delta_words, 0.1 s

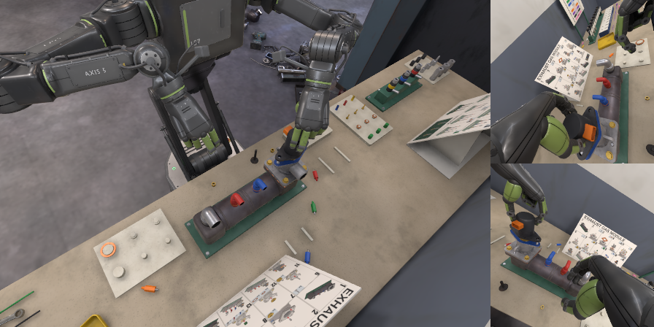R -66 547 407, 14 99 10, 59 0 -81, 34, tips 15 22 124, 23 71 125, 6 71 125, -10 40 66, -21 39 59. L 170 549 427, 1 100 0, 17 0 98, 45, tips 16 -15 125, 24 -74 125, 6 -74 125, -10 -43 56, -22 -42 51. Base. Camera 821, 5 85 53, 100 -6 0

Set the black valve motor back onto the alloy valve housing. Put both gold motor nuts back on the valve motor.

R right 0 open 1t500500500i500500500m500500500r500500500l500500500 L left 2 up 1 away 2 tipaway 0 close 15t501472494i498513497m500513496r500500500l500500500 B500500500
